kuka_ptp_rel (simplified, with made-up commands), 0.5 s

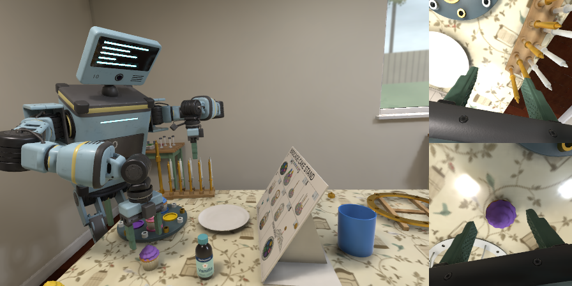R joints 109 28 -100 76 -90 77 -132, 580 -179 92, -2 1 -100, 0 100 1, 74. L joints 114 50 -84 124 94 -96 119, 404 204 231, 0 0 -100, -71 71 0, 66. Torso joints 430. Base. Camera 1138 -480 470, -66 73 -19, 75 66 -6

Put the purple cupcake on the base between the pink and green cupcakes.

R: PTP_REL {A1 -3.46, A2 -1.91, A3 -0.73, A4 -4.42, A5 -1.90, A6 -3.22, A7 -1.85}
R: GRIP(68.0)
